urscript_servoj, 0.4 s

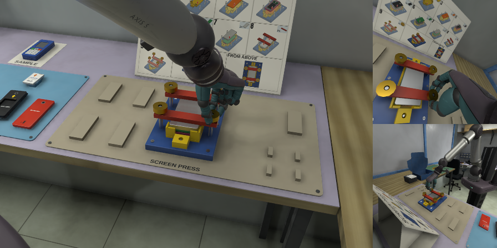R joints -2 21 -2 109 23 14 -28, 565 33 77, 0 0 -100, 99 14 0, 21, tips 10 28 124, 24 63 125, 6 65 125, -10 43 56, -22 42 51. Torso joints 614. Camera 105 -316 503, 58 53 -62, 68 -73 2
servoj([-0.0310, 0.3736, -0.0321, 1.9044, 0.4015, 0.2426, -0.4924])
rq_move(200)
set_thumb([0.010, 0.028, 0.124])
set_index([0.024, 0.063, 0.125])
set_middle([0.006, 0.065, 0.125])
set_ring([-0.010, 0.043, 0.056])
set_little([-0.022, 0.042, 0.051])
set_torso([0.614])

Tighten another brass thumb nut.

servoj([-0.0310, 0.3735, -0.0331, 1.9032, 0.4015, 0.2451, -0.4917])
rq_move(233)
set_index([0.024, 0.064, 0.126])
set_little([-0.021, 0.041, 0.051])
